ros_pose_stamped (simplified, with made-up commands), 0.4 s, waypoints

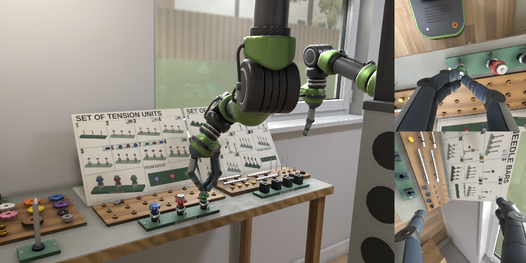R 456 -266 256, 69 -8 -72, 72 4 69, 126, tips 0 -75 146, 12 74 147, -12 74 147. L 390 158 83, -1 0 -100, 22 98 -1, 0, tips 0 10 146, 12 -10 147, -12 -5 147. Base. Camera -420 669 423, 84 -50 -19, -51 -86 2
right_pose: {position: {x: 0.4565, y: -0.2665, z: 0.2558}, orientation: {x: 0.655, y: 0.657, z: 0.231, w: 0.295}}
right_gripper: {position: 0.1261}
right_thumb: {thumb_x: 0.0000, thumb_y: -0.0749, thumb_z: 0.1456}
right_index: {index_x: 0.0115, index_y: 0.0737, index_z: 0.1467}
right_middle: {middle_x: -0.0115, middle_y: 0.0737, middle_z: 0.1467}
left_pose: {position: {x: 0.3896, y: 0.1584, z: 0.0832}, orientation: {x: -0.111, y: -0.994, z: 0.002, w: 0.004}}
left_gripper: {position: 0.0004}
left_thumb: {thumb_x: 0.0000, thumb_y: 0.0101, thumb_z: 0.1459}
left_index: {index_x: 0.0115, index_y: -0.0095, index_z: 0.1473}
left_middle: {middle_x: -0.0115, middle_y: -0.0054, middle_z: 0.1467}
base: {forward: 0.0000, left: 0.0000, turn_left: 0.000}

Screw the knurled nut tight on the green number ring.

right_pose: {position: {x: 0.4567, y: -0.2665, z: 0.2560}, orientation: {x: 0.655, y: 0.657, z: 0.231, w: 0.295}}
right_thumb: {thumb_x: 0.0000, thumb_y: -0.0748, thumb_z: 0.1456}
right_index: {index_x: 0.0115, index_y: 0.0736, index_z: 0.1467}
right_middle: {middle_x: -0.0115, middle_y: 0.0736, middle_z: 0.1467}
left_pose: {position: {x: 0.3881, y: 0.1588, z: 0.0832}, orientation: {x: -0.562, y: -0.827, z: 0.000, w: 0.002}}
left_thumb: {thumb_x: 0.0000, thumb_y: -0.0115, thumb_z: 0.1336}
left_index: {index_x: 0.0115, index_y: 0.0079, index_z: 0.1384}
left_middle: {middle_x: -0.0115, middle_y: 0.0106, middle_z: 0.1385}
base: {forward: 0.0003, left: 0.0000, turn_left: -0.001}
